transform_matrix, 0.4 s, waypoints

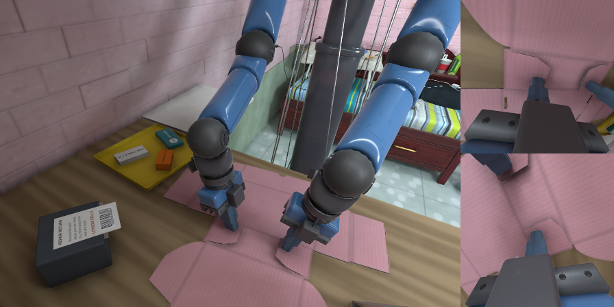R 617 -146 823, 0 26 -97, 96 -25 -7, 0. L 618 -15 823, -1 -26 -97, 0 -97 26, 0. Base. Camera 992 -30 1300, -77 -26 -58, -35 93 5
right matrix: 0.263 0.965 -0.005 0.617 0.933 -0.253 0.257 -0.146 0.247 -0.072 -0.966 0.823; gripper: 0.000
left matrix: 1.000 -0.001 -0.006 0.618 -0.003 -0.966 -0.260 -0.015 -0.005 0.260 -0.966 0.823; gripper: 0.000
base: 0.000 0.000 0.000

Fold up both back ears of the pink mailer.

right matrix: 0.263 0.965 -0.003 0.617 0.932 -0.253 0.258 -0.145 0.248 -0.071 -0.966 0.833
left matrix: 1.000 -0.002 -0.004 0.618 -0.003 -0.965 -0.262 -0.013 -0.003 0.262 -0.965 0.835
